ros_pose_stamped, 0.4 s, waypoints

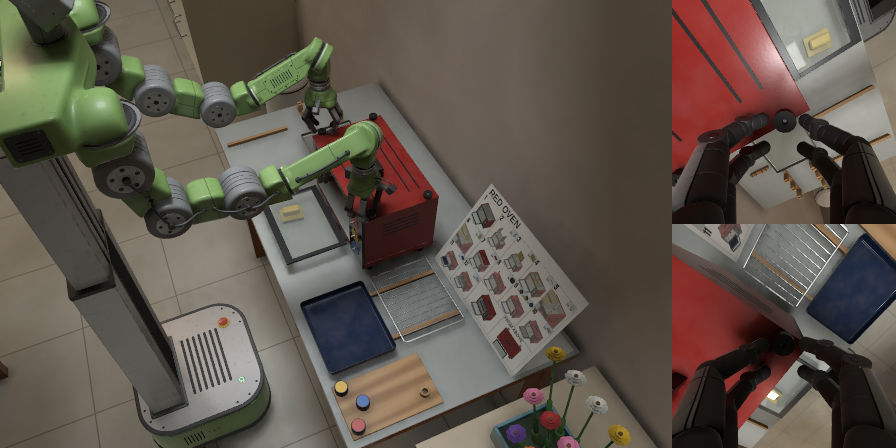R 604 -190 258, 0 0 -100, -81 -59 0, 32, tips 18 -24 147, 18 24 146, -18 24 146, -18 -24 147. L 625 170 259, 0 0 -100, -84 54 0, 32, tips 18 24 147, 18 -24 147, -18 -24 146, -18 24 147. Base. Camera 197 -1133 1442, 21 60 -77, 93 -37 -5
right_pose: {position: {x: 0.6042, y: -0.1898, z: 0.2583}, orientation: {x: 0.892, y: -0.452, z: 0.002, w: 0.001}}
right_gripper: {position: 0.0324}
right_thumb: {thumb_x: 0.0180, thumb_y: -0.0239, thumb_z: 0.1466}
right_index: {index_x: 0.0184, index_y: 0.0245, index_z: 0.1463}
right_middle: {middle_x: -0.0184, middle_y: 0.0235, middle_z: 0.1465}
right_ring: {ring_x: -0.0184, ring_y: -0.0240, ring_z: 0.1465}
left_pose: {position: {x: 0.6252, y: 0.1697, z: 0.2588}, orientation: {x: 0.480, y: -0.877, z: 0.001, w: 0.002}}
left_gripper: {position: 0.0320}
left_thumb: {thumb_x: 0.0183, thumb_y: 0.0236, thumb_z: 0.1469}
left_index: {index_x: 0.0184, index_y: -0.0243, index_z: 0.1470}
left_middle: {middle_x: -0.0184, middle_y: -0.0236, middle_z: 0.1464}
left_ring: {ring_x: -0.0184, ring_y: 0.0239, ring_z: 0.1466}
base: {forward: 0.0000, left: 0.0000, turn_left: 0.000}

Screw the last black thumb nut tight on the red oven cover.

right_pose: {position: {x: 0.5971, y: -0.2036, z: 0.2584}, orientation: {x: 1.000, y: -0.012, z: 0.002, w: 0.000}}
right_gripper: {position: 0.0325}
right_thumb: {thumb_x: 0.0180, thumb_y: -0.0240, thumb_z: 0.1466}
right_index: {index_x: 0.0184, index_y: 0.0245, index_z: 0.1462}
right_middle: {middle_x: -0.0184, middle_y: 0.0232, middle_z: 0.1461}
right_ring: {ring_x: -0.0184, ring_y: -0.0236, ring_z: 0.1465}
left_pose: {position: {x: 0.6098, y: 0.1716, z: 0.2588}, orientation: {x: 0.819, y: -0.574, z: 0.002, w: 0.001}}
left_gripper: {position: 0.0324}
left_index: {index_x: 0.0184, index_y: -0.0244, index_z: 0.1470}
left_middle: {middle_x: -0.0184, middle_y: -0.0233, middle_z: 0.1466}
left_ring: {ring_x: -0.0184, ring_y: 0.0233, ring_z: 0.1467}
base: {forward: -0.0001, left: 0.0000, turn_left: 0.000}
